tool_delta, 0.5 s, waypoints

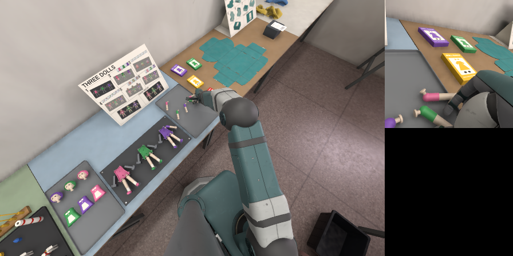R 13 782 555, -29 96 4, 15 0 99, 11, tips 15 29 124, 15 65 125, 7 43 74. Base. Head 53 66. Camera 1601, 0 91 41, 100 0 0

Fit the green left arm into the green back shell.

R500500500500500500491t500506500i501493500m500500500 B501500500 E500500
